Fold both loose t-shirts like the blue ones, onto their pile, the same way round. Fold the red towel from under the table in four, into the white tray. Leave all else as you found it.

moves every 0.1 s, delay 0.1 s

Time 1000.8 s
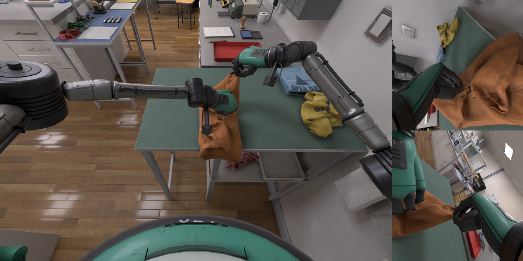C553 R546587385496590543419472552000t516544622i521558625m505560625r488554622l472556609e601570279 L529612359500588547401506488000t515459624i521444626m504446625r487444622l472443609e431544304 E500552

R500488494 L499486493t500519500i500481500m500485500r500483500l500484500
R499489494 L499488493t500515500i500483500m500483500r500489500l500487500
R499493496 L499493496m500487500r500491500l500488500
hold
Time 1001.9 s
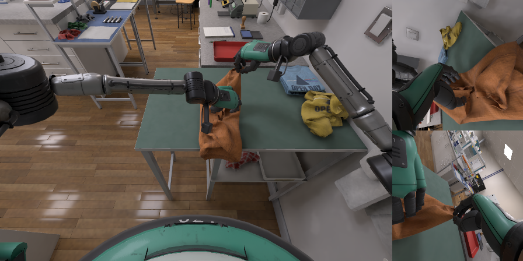C553 R546581382496590543419472552000t516544622i521558625m505560625r488554622l472556609e603569278 L529606355500589546401506488050t515486624i522421625m504421625r487420622l473418610e429541304 E500552

L488497500491500490500
L484496501490500488500m500498500
L484496501490500488500
L485496501489499489500
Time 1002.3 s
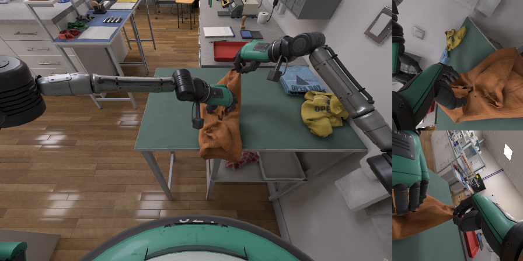C553 R546581382496590543419472552000t516544622i521558625m505560625r488554622l472556609e603569278 L525605355511592537402517486053t515487624i521419625m504419625r487419622l473416610e423541302 E500552

L486496501489499489500
L486496501489500488500
L485496501489500488500
L485496501489500488500
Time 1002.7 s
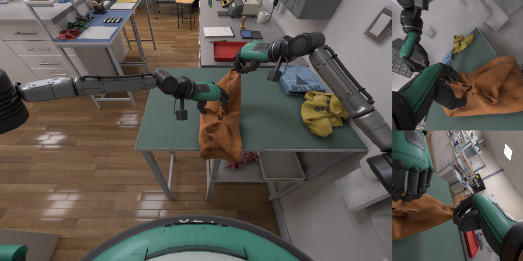C553 R546581382496590543419472552000t516544622i521558625m505560625r488554622l472556609e603569278 L519603355527594523407531482054t515487624i521419625m504419625r487418622l473416610e415544298 E500552

L486498501491499488500
L485503503497497487500
L484507506502494486500
L483510507504493486500
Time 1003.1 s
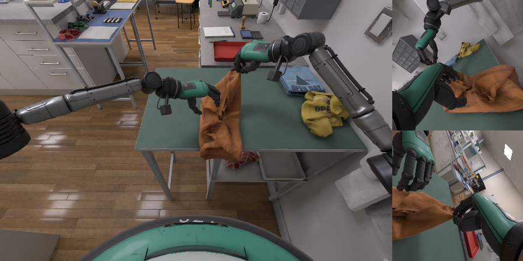C553 R546581382496590543419472552000t516544622i521558625m505560625r488554622l472556609e603569278 L512603356546588514416548475054t515487624i521419625m504419625r487418622l473416610e408559288 E500552

L484511507505493486500
L484512507506492487500
L484512507506492487500
L484511508505493486500
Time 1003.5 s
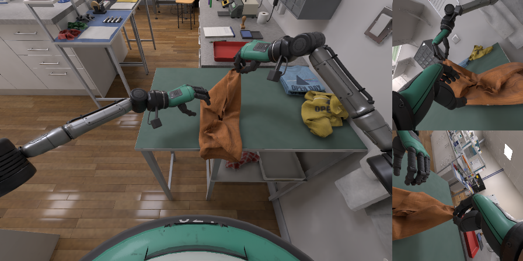C553 R546581382496590543419472552000t516544622i521558625m505560625r488554622l472556609e603569278 L506607359558577525428563471054t515487624i521419625m504419625r487418622l473416610e408571279 E500552

L485511507505493487500
L490507504504495493500
L497502501501498498500
hold
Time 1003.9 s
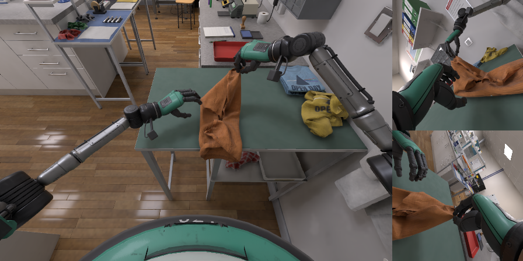C553 R546581382496590543419472552000t516544622i521558625m505560625r488554622l472556609e603569278 L500611362568565535443576470054t515488624i521419625m504419625r487418622l473416610e412584269 E500552

L501500500500500500500
hold
hold
R500505507499500500500
